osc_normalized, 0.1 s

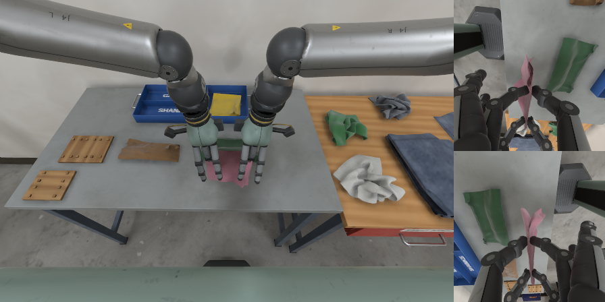R 453 -60 197, -1 15 -99, -100 -2 1, 0, tips 0 -11 144, 23 88 140, 0 8 145, -23 78 145. L 453 44 197, -1 -16 -99, 100 1 -1, 0, tips 0 11 143, 23 -78 145, 0 -6 143, -23 -78 145. Base. Head 0 54. Camera 123 0 670, 58 0 -81, 0 -100 0

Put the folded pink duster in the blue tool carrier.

[0.003, 0.001, -0.001, 0.000, 0.000, 0.000, 1.00, 0.000, 0.000, 0.000, 0.000, 0.000, 0.000, 0.000, 0.000, 0.000, 0.000, 0.000, 0.000, 0.003, 0.001, -0.001, 0.000, 0.000, 0.000, 1.00, 0.000, 0.000, 0.000, 0.000, 0.000, 0.000, 0.000, 0.000, 0.000, 0.000, 0.000, 0.000, 0.111, 0.005, -0.001, 0.000, 0.000]
